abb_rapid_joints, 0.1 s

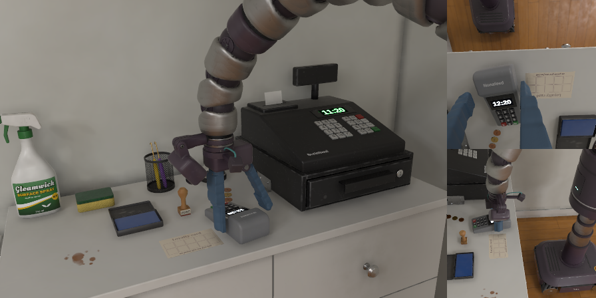R joints -37 21 9 16 -11 17 21, 574 276 30, 1 0 -100, -13 99 0, 110. Torso joints 299. Camera -186 579 480, 88 -36 -32, -39 -92 -4
MoveAbsJ [-37.4,20.8,9.1,16.3,-10.8,17.1,20.6], vmax, fine, tool0;
g_MoveTo 110.0;
Set_torso [299.3];

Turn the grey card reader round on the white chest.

MoveAbsJ [-37.2,21.1,9.2,16.5,-10.8,16.6,20.2], vmax, fine, tool0;
g_MoveTo 94.0;
